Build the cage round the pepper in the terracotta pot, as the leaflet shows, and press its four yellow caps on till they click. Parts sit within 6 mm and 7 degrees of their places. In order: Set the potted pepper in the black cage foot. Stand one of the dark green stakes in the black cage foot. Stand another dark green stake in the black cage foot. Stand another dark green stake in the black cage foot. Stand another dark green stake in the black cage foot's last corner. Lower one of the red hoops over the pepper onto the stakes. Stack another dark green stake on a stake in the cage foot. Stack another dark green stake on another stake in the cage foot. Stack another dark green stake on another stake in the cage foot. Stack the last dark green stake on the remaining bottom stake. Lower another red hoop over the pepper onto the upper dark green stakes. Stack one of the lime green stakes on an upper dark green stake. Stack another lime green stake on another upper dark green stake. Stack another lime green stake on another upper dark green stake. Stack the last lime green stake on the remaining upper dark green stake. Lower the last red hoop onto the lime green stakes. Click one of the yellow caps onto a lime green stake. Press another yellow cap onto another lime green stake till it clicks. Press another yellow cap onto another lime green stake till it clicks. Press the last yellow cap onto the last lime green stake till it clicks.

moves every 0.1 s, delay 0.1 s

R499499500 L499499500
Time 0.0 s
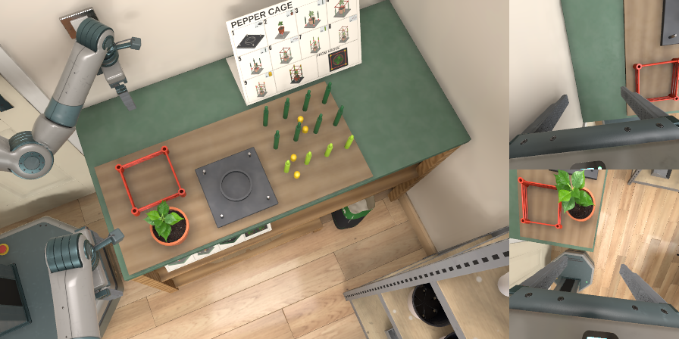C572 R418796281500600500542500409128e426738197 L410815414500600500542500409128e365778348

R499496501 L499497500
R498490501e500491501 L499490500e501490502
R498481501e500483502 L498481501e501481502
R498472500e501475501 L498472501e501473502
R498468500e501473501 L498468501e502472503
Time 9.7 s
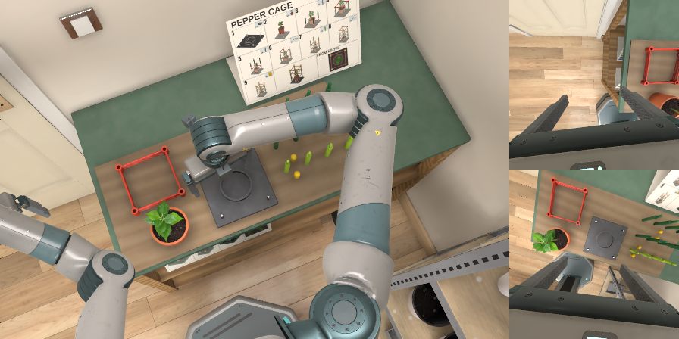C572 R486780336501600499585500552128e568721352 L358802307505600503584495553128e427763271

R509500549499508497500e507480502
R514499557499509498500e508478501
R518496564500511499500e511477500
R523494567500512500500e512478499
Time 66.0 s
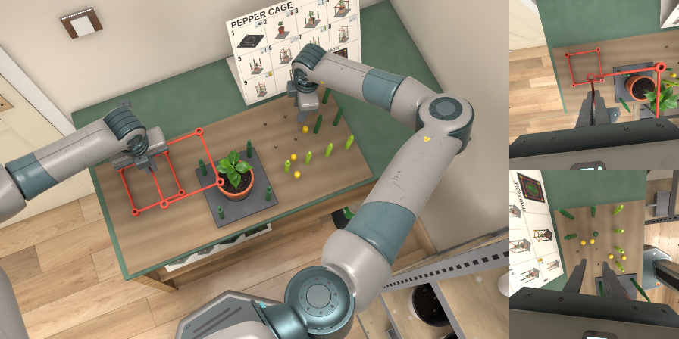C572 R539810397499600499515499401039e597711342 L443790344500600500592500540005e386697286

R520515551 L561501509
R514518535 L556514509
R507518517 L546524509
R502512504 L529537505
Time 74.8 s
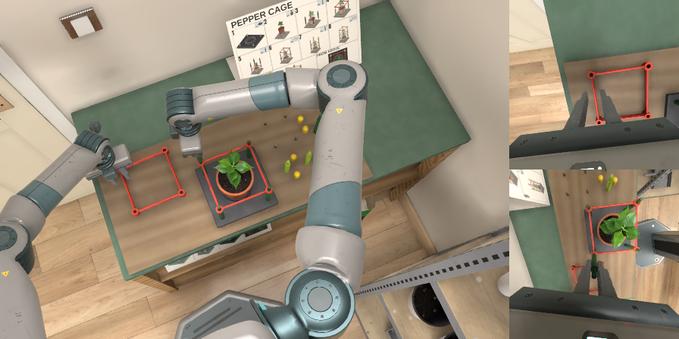C572 R468799360500600500515500401015e551714361 L407841352500600500591500541030e385732280

R500502498
hold
hold
hold
R500503499
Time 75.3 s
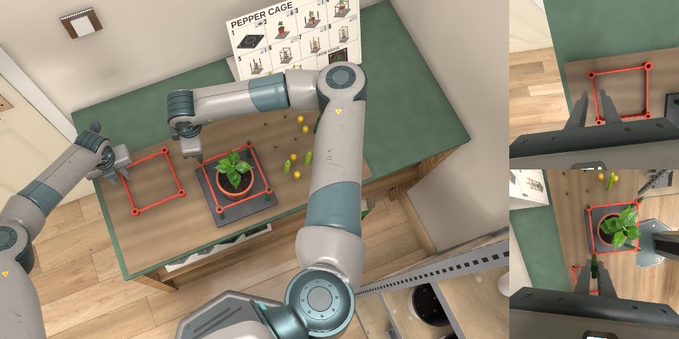C572 R468801360500600500515500401015e551715361 L407841352500600500591500541030e385732280

R500506499
R500509498
R500508498500500500524
R500506498
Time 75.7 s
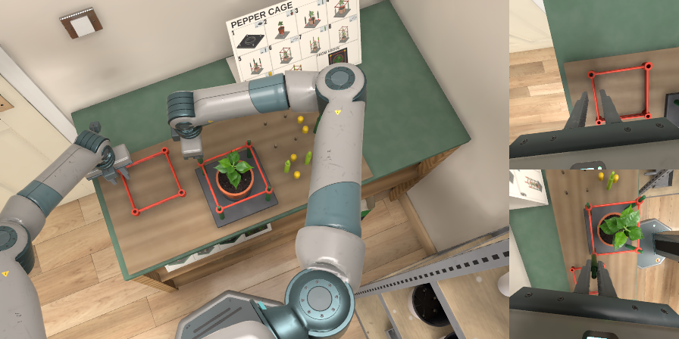C572 R468803360500600500515500401015e551717361 L407841352500600500591500541030e385732280

hold
hold
R499497499
R499490499
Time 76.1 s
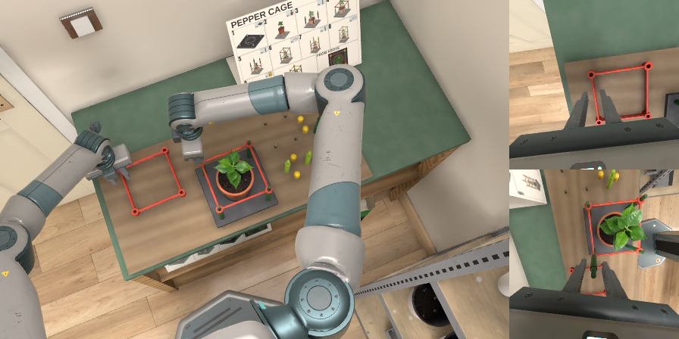C572 R468805360500600500515500401039e551718361 L407841352500600500591500541030e385732280

R501480499
R509469499
R519463500
R537467502
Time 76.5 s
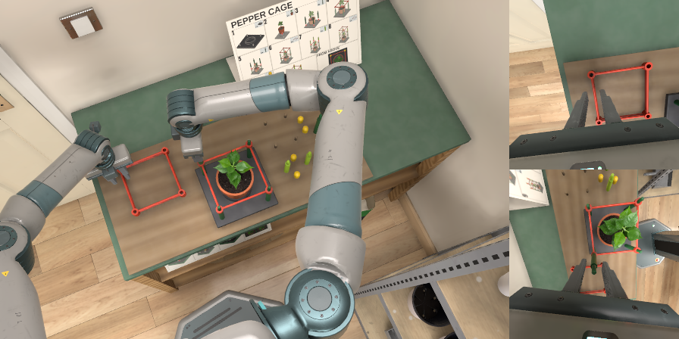C572 R469799360500600500515500401039e552715361 L407841352500600500591500541030e385732280

R552475505
R563486509e558487483
R566493512e558490479
R566499516e554491477
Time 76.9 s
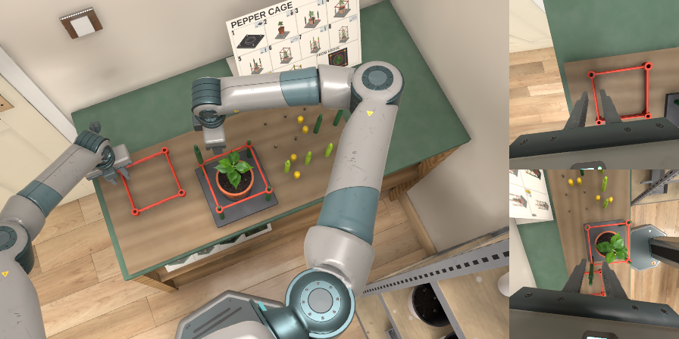C572 R485790363499600500515500401039e570709357 L407841352500600500591500541030e386732280

R564504518
R563507521
R562511522
R561514524
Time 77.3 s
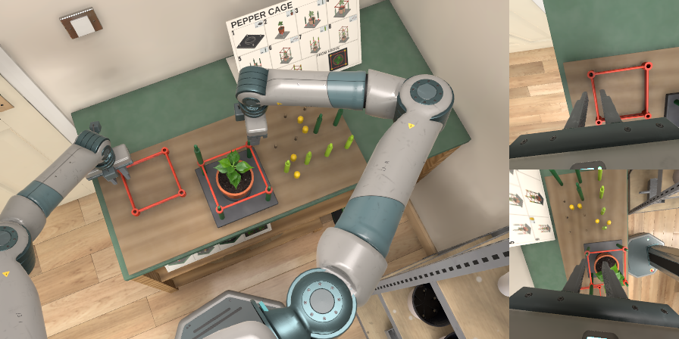C572 R509791370500600500515500401039e590707348 L407841352500600500591500541030e385732280

R559517526
R557521528
R555524530
R552527531
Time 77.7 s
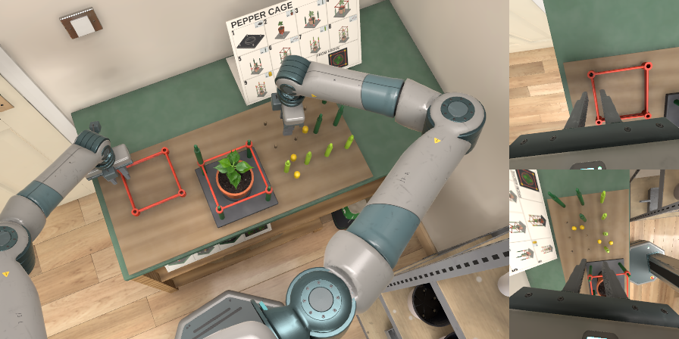C572 R530797380500600499515499401039e602707339 L407841352500600500591500541030e385732280

R549529531
R545533531e499505500
R540536529e493507505
R527533521
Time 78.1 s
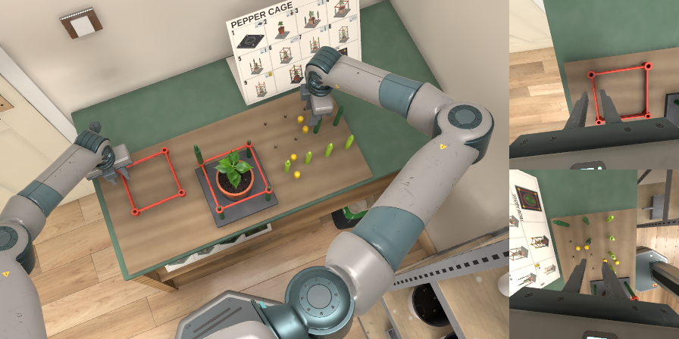C572 R548808392500600499515499401039e605709336 L407841352500600500591500541030e385732280

R514527511
R503515503
R500506499
hold
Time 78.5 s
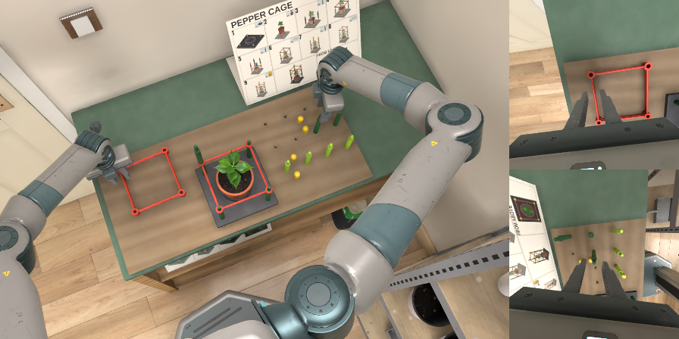C572 R555819398500600499515499401039e603711338 L407841352500600500591500541030e386732280

hold
hold
R499507499 L500499499
R499518499
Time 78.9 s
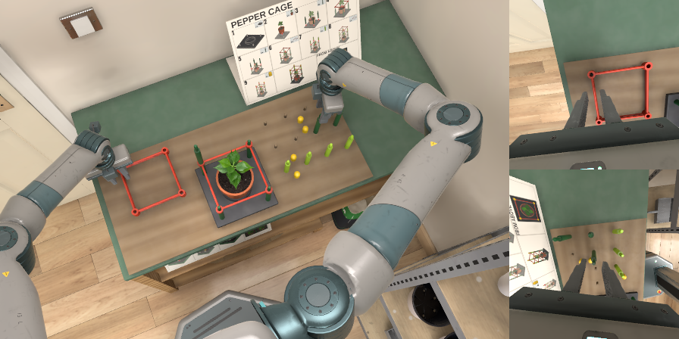C572 R555819397500600500515500401039e603711338 L407841352500600500591500541030e386732280

R499531498
R500537498
R500532498
R500523499501500500500
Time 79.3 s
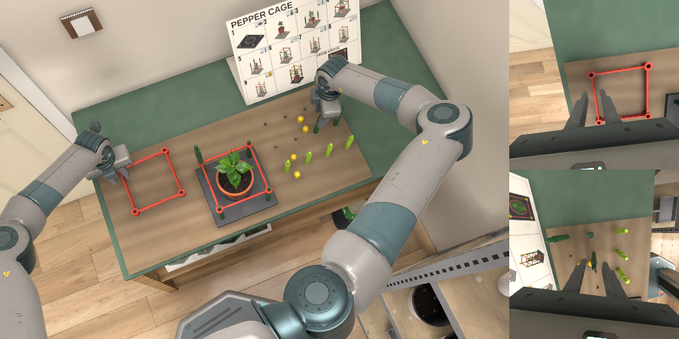C572 R555829397500600499515499401039e599715340 L407841352500600500591500541030e386732280

R500511499
hold
hold
R500498498501500500462
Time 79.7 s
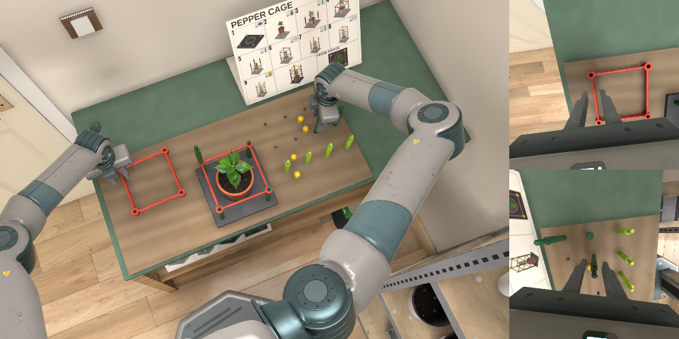C572 R555835398500600500515500401039e597718341 L407841352500600500591500541030e386732280

hold
hold
hold
R499497499
R499490499
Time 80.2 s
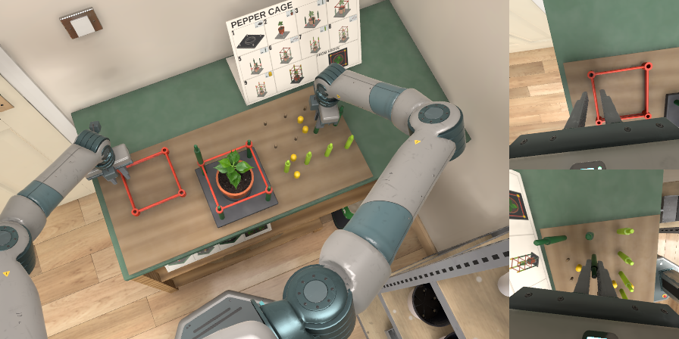C572 R555835397500600501515501401015e598718341 L407841352500600500591500541030e386732280

R499480498
R499468496
R497459492
R492454478
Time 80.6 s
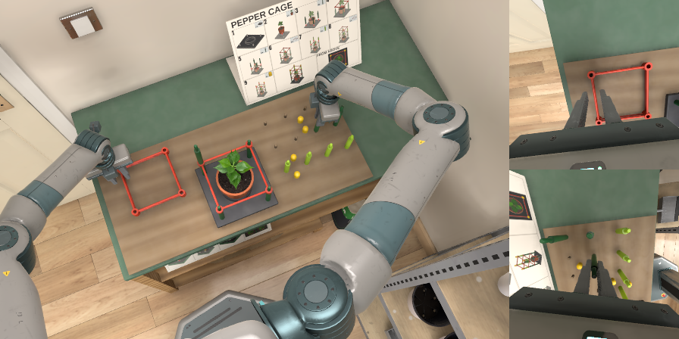C572 R555830397500600501515501401015e600716340 L407841352500600500591500541030e386732280

R486455463
R481459451499500500500
R477463446
R474468443
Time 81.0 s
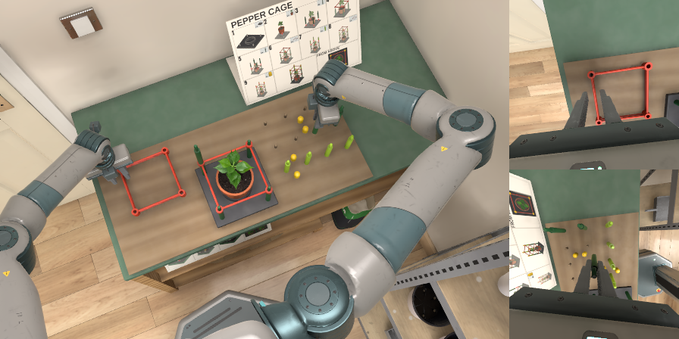C572 R552816389500600502515502401015e608709334 L407841352500600500591500541030e386732280

R471471443
R469474443
R466475444
R464476445e492498509
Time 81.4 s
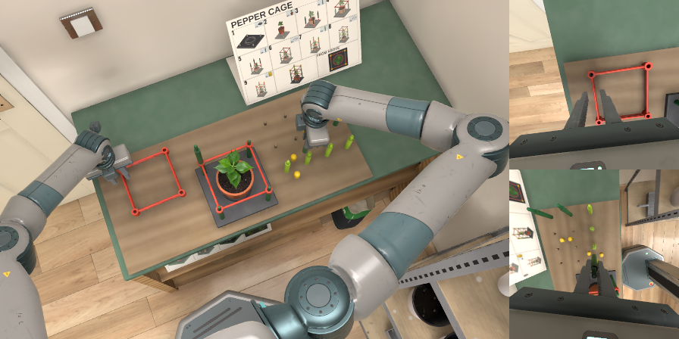C572 R542803367500600501515501401015e613706329 L407841352500600500591500541030e386732280

R461478445
R458479448
R455480450
R452481453
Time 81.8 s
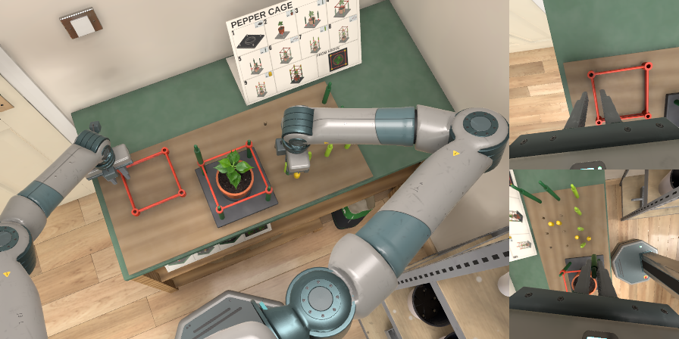C572 R528795348500600501514501401015e609706333 L407841352500600500591500541030e386733280

R449482456
R445484461e439506542
R442486466
R438489474
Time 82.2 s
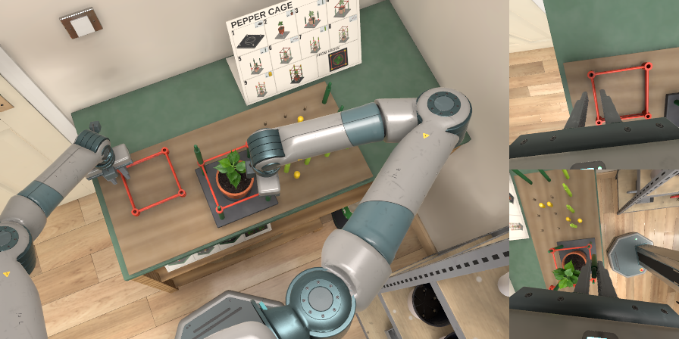C572 R511789332500600501514501401015e593709346 L407841352500600500591500541030e386733280

R437493481
R445502491
R457511498
R476515500
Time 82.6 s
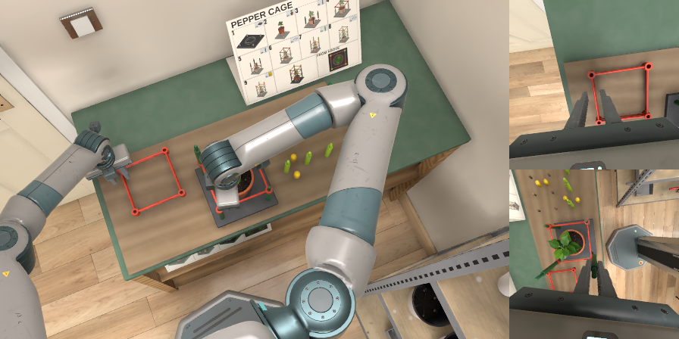C572 R489787325501600500515500401015e566712358 L407841352500600500591500541030e386732280

R490513500
R498508499
R500505498
hold
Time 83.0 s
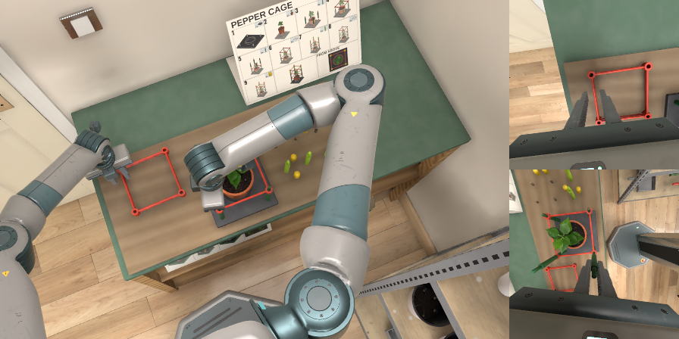C572 R483792326500600500514500401015e560715359 L407841352500600500591500541030e386732280

R499501498
hold
hold
hold
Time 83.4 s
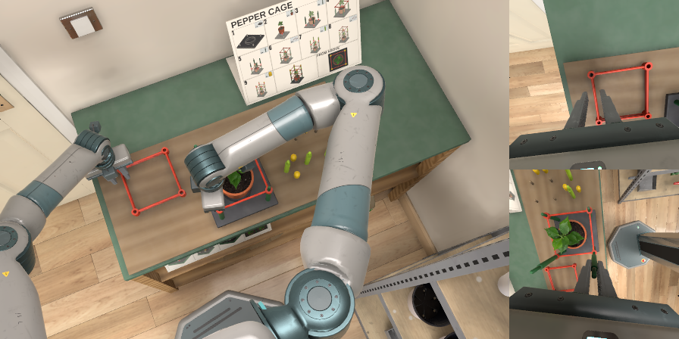C572 R483793325500600500514500401015e560716359 L407841352500600500591500541030e386732280

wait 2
R500505499
R500511499
R500516498
R499516498e497507499
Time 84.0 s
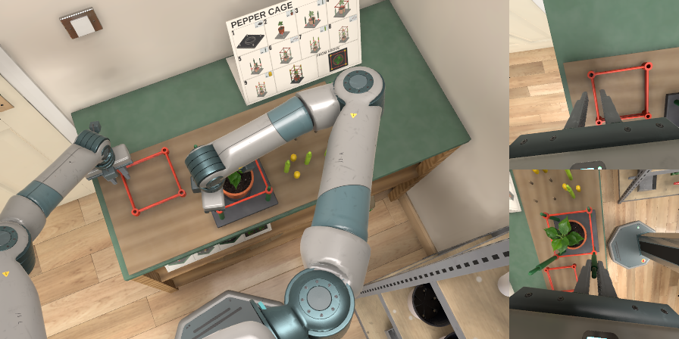C572 R483794326500600500514500401015e560717359 L407841352500600500591500541030e386732280

R499514498
R499511499
R500507498
hold
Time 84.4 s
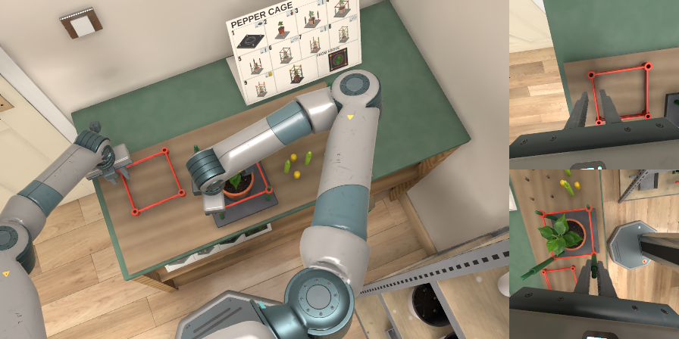C572 R483800325500600500515500401015e559720358 L407841352500600500591500541030e386732280

hold
hold
R500502499
R500506499
R500509499
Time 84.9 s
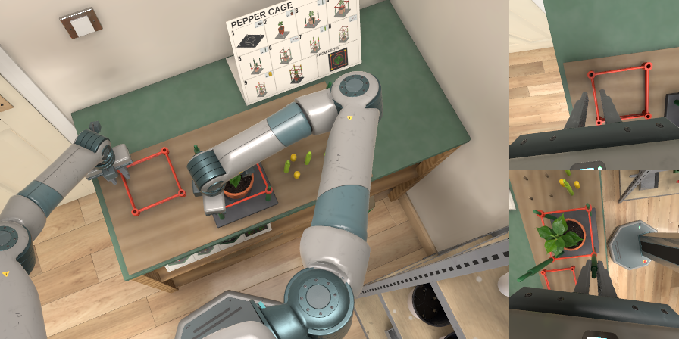C572 R483801325500600500515500401015e559720358 L407841352500600500591500541030e386732280

R499509498500500500524
R499506498
hold
R500500499
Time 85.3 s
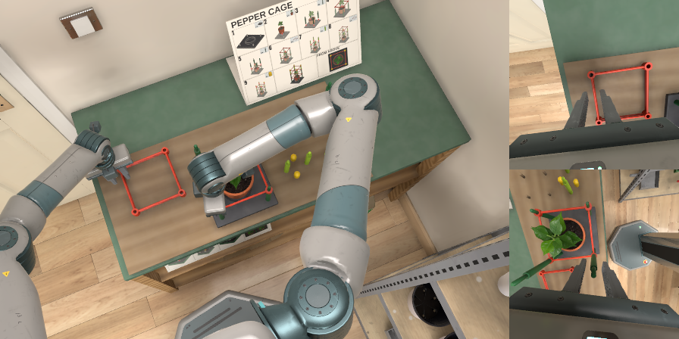C572 R483804325500600500514500401039e559722358 L407841352500600500591500541030e386732280

R500498499
R500491499
R501480499
R504465500
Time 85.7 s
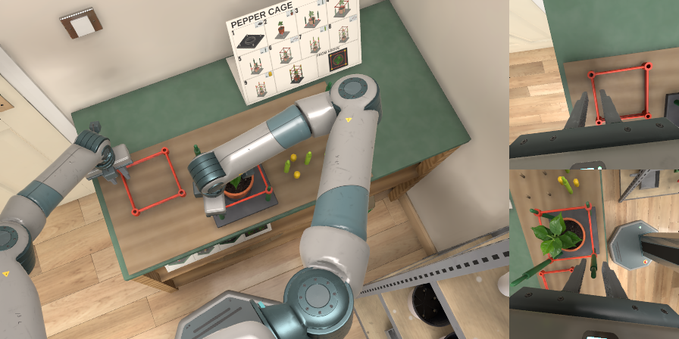C572 R483804326500600500514500401039e559722358 L407841352500600500591500541030e386732280

R510455503
R524458512e531470495
R538469522e549471487
R548484532
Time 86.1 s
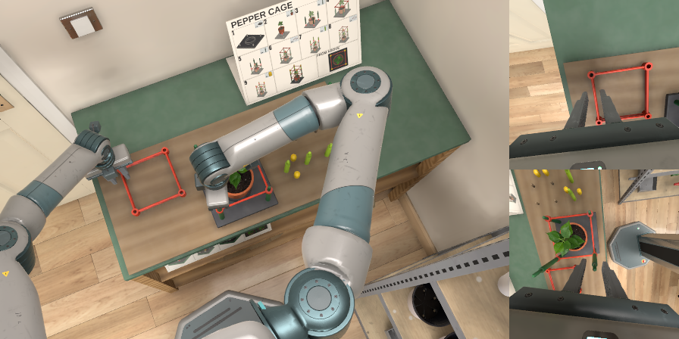C572 R486791328500600501515501401039e565714358 L407841352500600500591500541030e386732280

R550495538
R549503542
R546507545
R544509546
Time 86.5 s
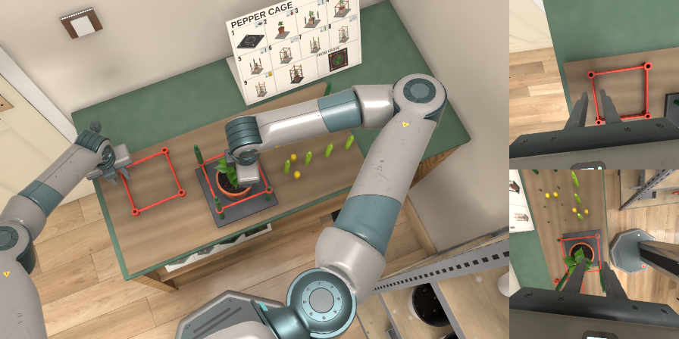C572 R502787339499600500515500401039e587708349 L407841352500600500591500541030e386732280

R544510547
R543512548
R542513549
R540514550
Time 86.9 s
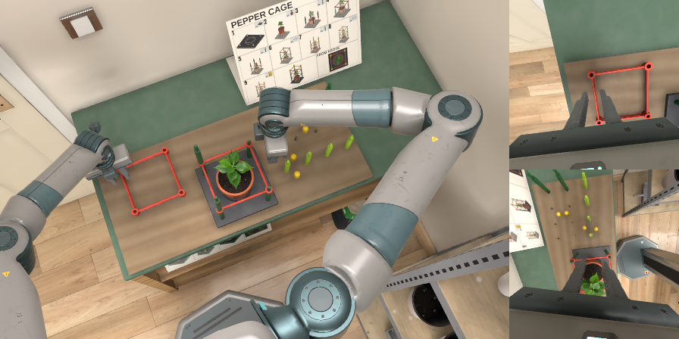C572 R519791359500600499515499401039e601707340 L407841352500600500591500541030e386732280

R539514550e507499494
R538515550e501499499
R538516551
R537516551
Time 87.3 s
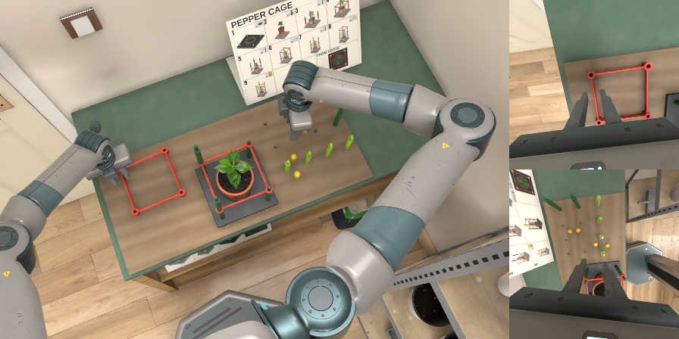C572 R534797377500600499515499401039e605706337 L407841352500600500591500541030e386732280

R536517551
R535517552
R534518552
R533519552
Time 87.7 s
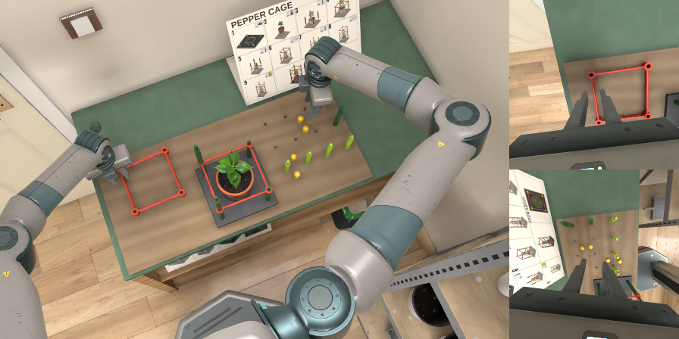C572 R547804397500600499515499401039e603708338 L407841352500600500591500541030e386732280

R531521552
R529522549
R525523543
R516522529
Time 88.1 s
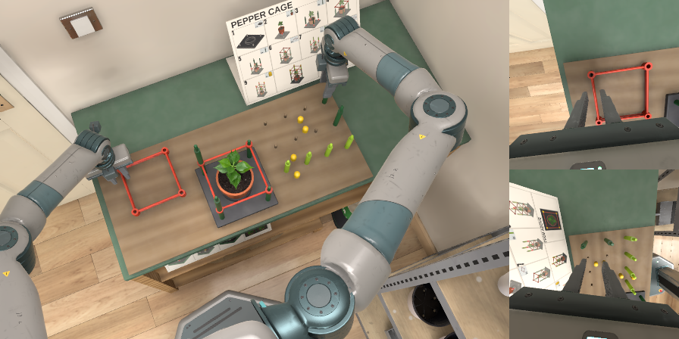C572 R559811416499600499515499401039e594713344 L407841352500600500591500541030e386732280

R507519515e476513512
R501512504
hold
hold
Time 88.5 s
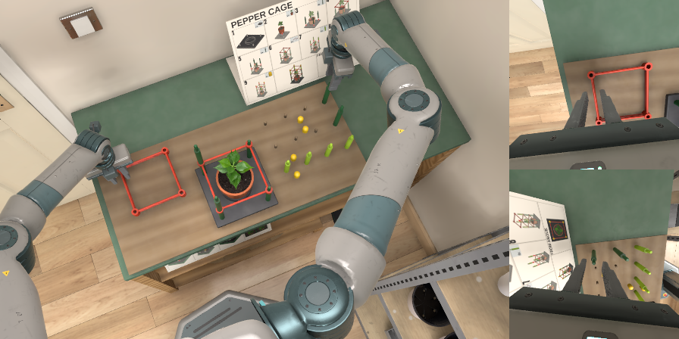C572 R563819424500600499514499401039e587717348 L407841352500600500591500541030e385732280

hold
hold
R499507498
R499518498
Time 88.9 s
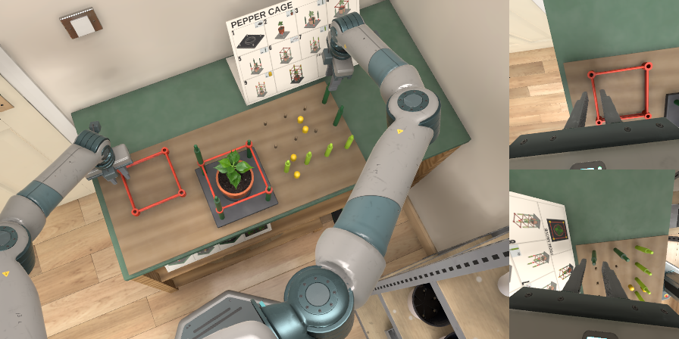C572 R563819424500600500514500401039e586717348 L407841352500600500591500541030e385732280

R499531498
R499537498
R499533498
R499522498
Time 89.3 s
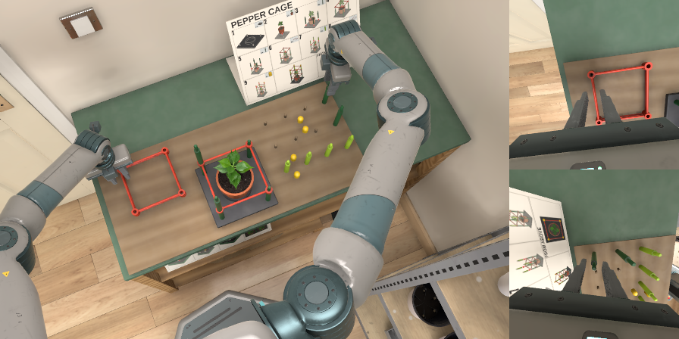C572 R563829424500600500515500401039e582723349 L407841352500600500591500541030e385732280

R500510498
hold
R500499498
R500498499500501499462
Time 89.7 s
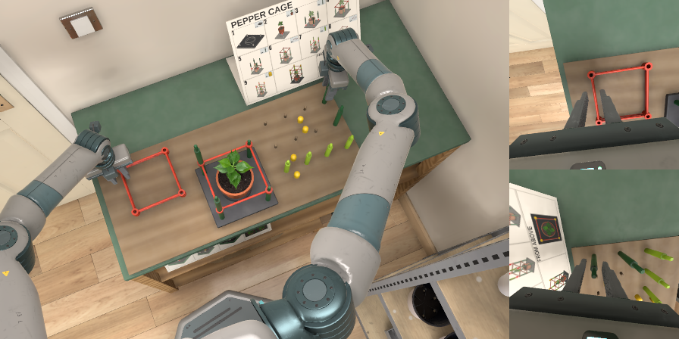C572 R563835424500600500515500401039e579727350 L407841352500600500591500541030e385732280

hold
R499498499500500500500
R499498498
R499497498
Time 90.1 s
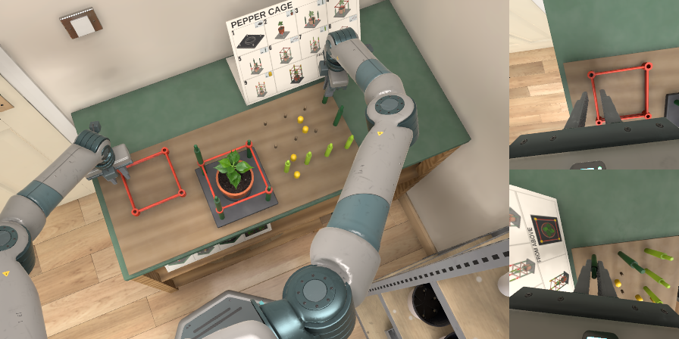C572 R563835424500600500514500401015e579727350 L407841352500600500591500541030e385732280

R499490498
R499481498
R497470496
R493462493
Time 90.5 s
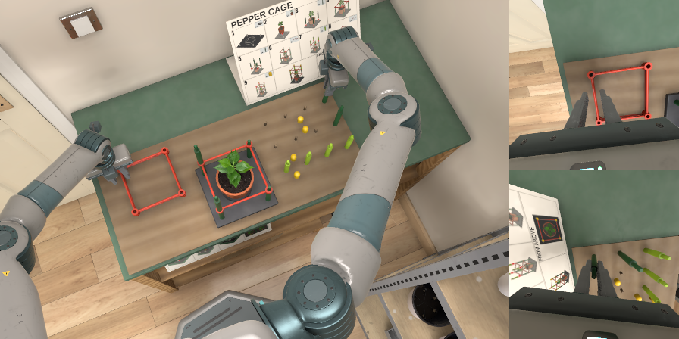C572 R563833424501600500514500401015e580725350 L407841352500600500591500541030e385732280

R483458484
R472458475
R462460468
R457462465
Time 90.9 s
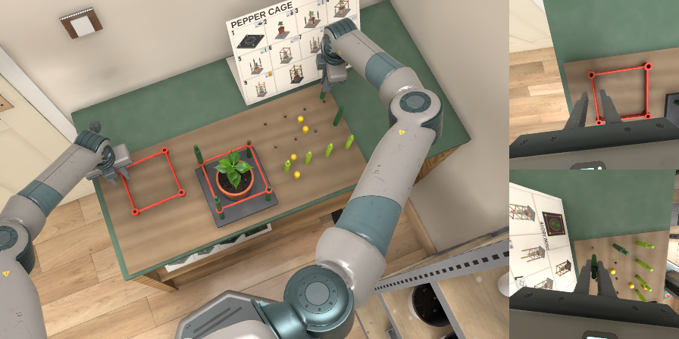C572 R558819420500600501514501401015e589717347 L407841352500600500591500541030e385732280

R455465463e507483498
R455467462
R454469462
R454469462
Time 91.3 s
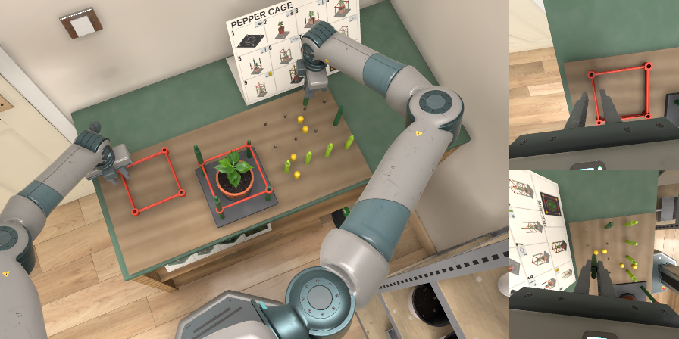C572 R542807408500600501514501401015e594710345 L407841352500600500591500541030e385733280

R454470462
R453471461
R452472461
R452474460
